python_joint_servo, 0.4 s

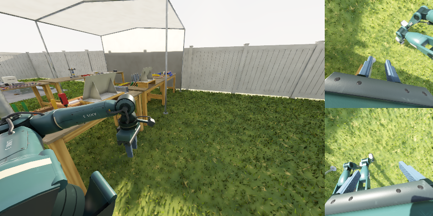R joints 142 93 -128 131 -82 101 -139, 299 -366 217, 0 0 -100, -2 -100 0, 110. L joints 115 93 -104 131 -83 99 -21, 298 369 207, -1 0 -100, -87 -50 1, 36. Torso joints 457. Base. Head 38 24. Camera 103 57 556, 72 56 -41, 61 -79 0
right.servo_j([2.481, 1.618, -2.242, 2.287, -1.440, 1.770, -2.429])
right.gripper.move(0.110)
left.servo_j([2.000, 1.619, -1.811, 2.288, -1.456, 1.731, -0.367])
left.gripper.move(0.036)
torso.move(0.457)
base.move(0.000, 0.000, 0.000)
head.move(0.661, 0.420)

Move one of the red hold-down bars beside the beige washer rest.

right.servo_j([2.482, 1.620, -2.241, 2.289, -1.440, 1.771, -2.427])
left.servo_j([2.000, 1.621, -1.811, 2.288, -1.457, 1.732, -0.369])
base.move(0.091, 0.004, 0.108)
head.move(0.658, 0.419)
